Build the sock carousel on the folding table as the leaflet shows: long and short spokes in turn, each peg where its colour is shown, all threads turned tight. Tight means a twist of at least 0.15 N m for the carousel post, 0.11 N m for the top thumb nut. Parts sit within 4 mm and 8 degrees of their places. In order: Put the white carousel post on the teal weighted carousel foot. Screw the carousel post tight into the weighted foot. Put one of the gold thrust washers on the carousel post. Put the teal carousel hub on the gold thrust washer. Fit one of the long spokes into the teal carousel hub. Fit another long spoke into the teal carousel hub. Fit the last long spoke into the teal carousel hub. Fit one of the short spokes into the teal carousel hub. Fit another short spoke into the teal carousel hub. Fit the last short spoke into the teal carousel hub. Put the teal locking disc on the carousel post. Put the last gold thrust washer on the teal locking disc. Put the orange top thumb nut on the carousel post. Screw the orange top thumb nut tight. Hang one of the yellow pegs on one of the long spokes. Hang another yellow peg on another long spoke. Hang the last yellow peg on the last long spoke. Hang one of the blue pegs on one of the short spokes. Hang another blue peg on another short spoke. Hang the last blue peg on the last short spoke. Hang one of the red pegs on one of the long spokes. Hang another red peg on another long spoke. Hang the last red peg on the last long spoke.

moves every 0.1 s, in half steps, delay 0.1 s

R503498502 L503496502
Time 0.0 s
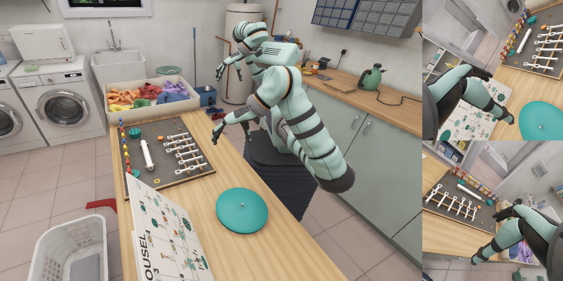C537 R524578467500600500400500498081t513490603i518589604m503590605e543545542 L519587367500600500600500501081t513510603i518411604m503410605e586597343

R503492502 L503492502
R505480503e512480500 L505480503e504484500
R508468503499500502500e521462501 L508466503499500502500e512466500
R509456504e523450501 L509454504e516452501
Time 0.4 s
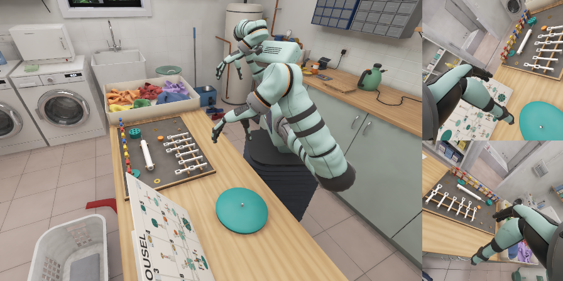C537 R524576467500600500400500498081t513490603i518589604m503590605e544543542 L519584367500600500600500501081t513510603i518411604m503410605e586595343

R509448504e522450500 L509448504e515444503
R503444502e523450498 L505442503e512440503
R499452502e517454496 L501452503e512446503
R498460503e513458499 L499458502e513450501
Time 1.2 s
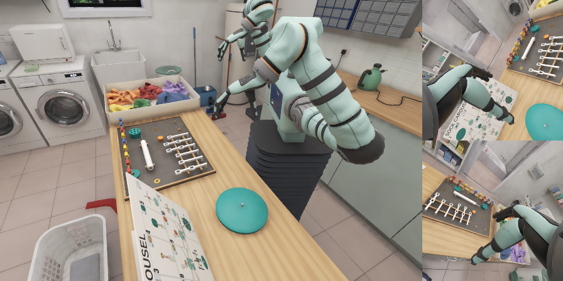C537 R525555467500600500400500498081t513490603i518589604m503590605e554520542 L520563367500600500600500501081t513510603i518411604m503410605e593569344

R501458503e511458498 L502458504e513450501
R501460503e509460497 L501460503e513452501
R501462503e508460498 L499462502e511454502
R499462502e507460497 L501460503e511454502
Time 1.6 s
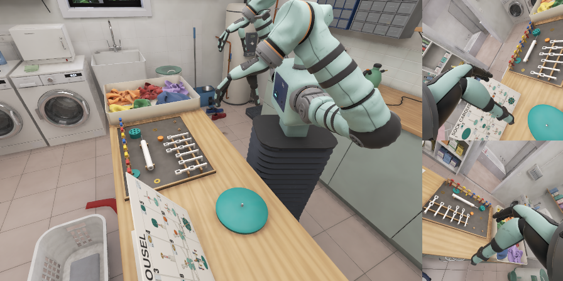C537 R525546467500600500400500498081t513490603i518589604m503590605e557510542 L520555367500600500600500501081t513510603i518411604m503410605e595557345

R499464502e507460497 L501462503e511454502
R501472503500500500500e504462498 L501472503500500500500e510460499
R501484503e501476498 L501482503e506476499
L501492503
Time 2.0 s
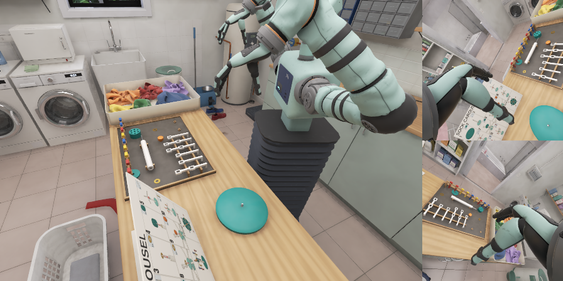C537 R524540467500600500400500498081t513490603i518589604m503590605e558504542 L519549367500600500600500502081t513510603i518411604m503410605e597550345

R500498504 L501498503
hold
hold
hold
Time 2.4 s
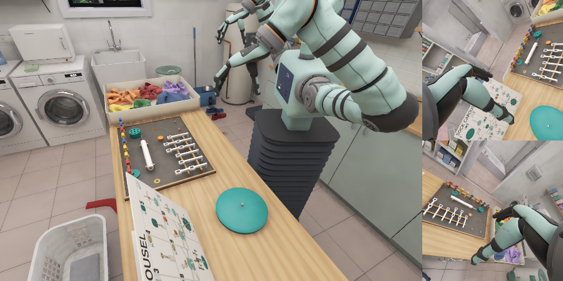C537 R523541467500600500400500498081t513490603i518589604m503590605e557503542 L519550367500600500600500502081t513510603i518411604m503410605e597549345

B500500502
B500501509
B500502519
B501503530
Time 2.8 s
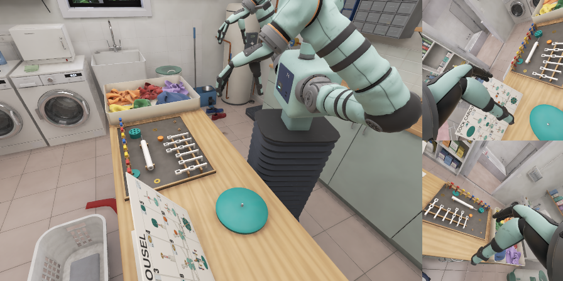C537 R524541464500600500400500495081t513490603i518589604m503590605e556503540 L522549364500600500600500504081t513510603i518411604m503410605e601549344

B501504541
B501505550
B501506557
B501506564
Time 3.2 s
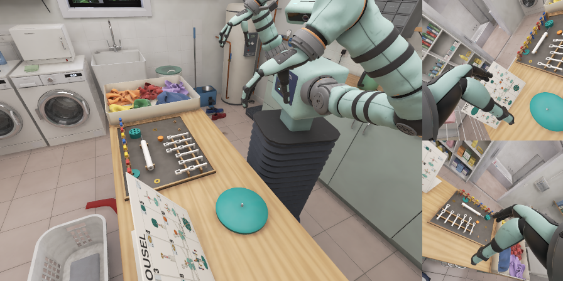C537 R526541452500600500401500483081t513490603i518589604m503590605e549503533 L536550352500600500599500517081t513510603i518411604m503410605e614549343

B501507570
B501507574
B501507577
B501508578
